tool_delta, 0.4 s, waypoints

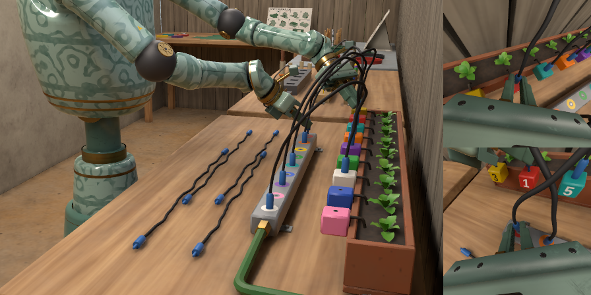R 228 360 1426, 73 64 22, 30 -1 -95, 12. L 361 305 1423, 47 66 -59, -78 0 -62, 12. Base. Camera 439, 0 29 96, 100 0 0

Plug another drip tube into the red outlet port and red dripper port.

R491500508500500500488 L489500508500500500488 B500500500
